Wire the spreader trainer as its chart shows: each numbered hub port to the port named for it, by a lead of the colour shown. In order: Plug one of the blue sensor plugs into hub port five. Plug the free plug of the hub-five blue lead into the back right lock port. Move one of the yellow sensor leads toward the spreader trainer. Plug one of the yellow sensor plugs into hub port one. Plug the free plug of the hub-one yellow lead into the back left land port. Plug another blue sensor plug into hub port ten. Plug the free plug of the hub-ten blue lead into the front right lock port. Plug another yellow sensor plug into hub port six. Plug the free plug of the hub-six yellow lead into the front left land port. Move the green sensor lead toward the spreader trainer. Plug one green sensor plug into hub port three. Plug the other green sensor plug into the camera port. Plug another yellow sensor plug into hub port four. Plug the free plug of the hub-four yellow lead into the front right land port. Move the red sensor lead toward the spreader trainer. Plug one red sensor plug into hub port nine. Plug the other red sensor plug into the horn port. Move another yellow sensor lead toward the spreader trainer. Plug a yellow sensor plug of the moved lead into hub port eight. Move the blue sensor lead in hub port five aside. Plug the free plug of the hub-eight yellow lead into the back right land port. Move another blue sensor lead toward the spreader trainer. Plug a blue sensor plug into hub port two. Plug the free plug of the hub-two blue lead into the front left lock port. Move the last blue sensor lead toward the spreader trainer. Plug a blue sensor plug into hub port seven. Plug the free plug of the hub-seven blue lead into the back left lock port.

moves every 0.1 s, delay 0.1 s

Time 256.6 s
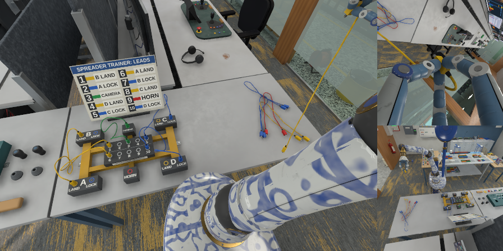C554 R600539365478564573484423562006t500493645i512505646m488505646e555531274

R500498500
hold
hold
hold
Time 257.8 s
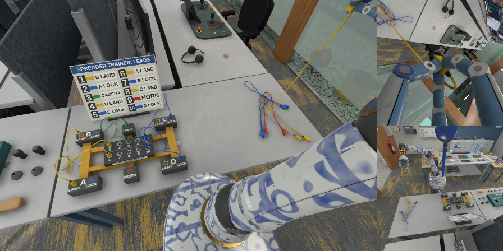C554 R598538365477565572480424562005t500494644i512505646m488504646e554531274

R457514506489488498500
R456515506488487499500
R457514506488486500500
R459514506487486501500
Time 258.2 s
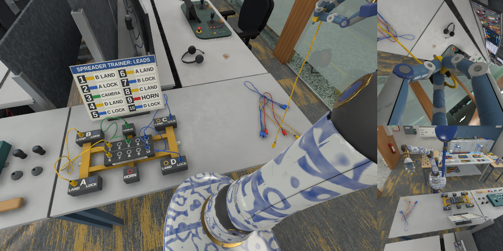C554 R580544367469575558467434567005t500494644i512505646m488504646e549529277

R460515506487487503500
R458517506487487504500
R456519506487487504500
R456522505488489505500e510505513
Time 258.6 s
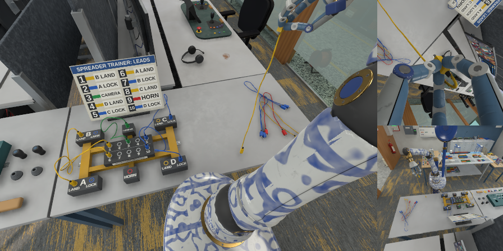C554 R562551369456583536455446571005t500494644i512505646m488504646e553531282

R456525504488491505500e506503510
R456527503490494504500e498500507
R457528503492496502500
R464525502493498496500
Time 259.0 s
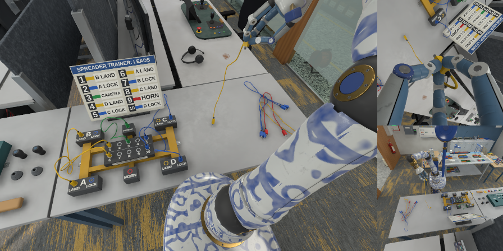C554 R542562370448584514449455573005t500494644i512505646m488504646e555532286

R470522502493500491500
R469524502492501492500
R464529501491501495500
R461533501493502497500
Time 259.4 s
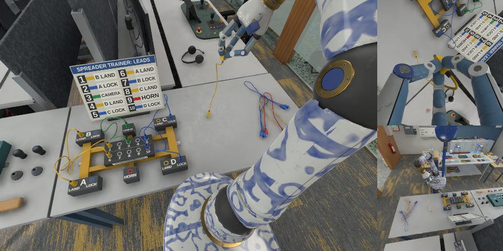C554 R528573371455589504444469577005t500494644i512505646m488504646e550531289

R460533500495503498500
R461530498497503498500
R466527498500503495500
R475519498501502489500
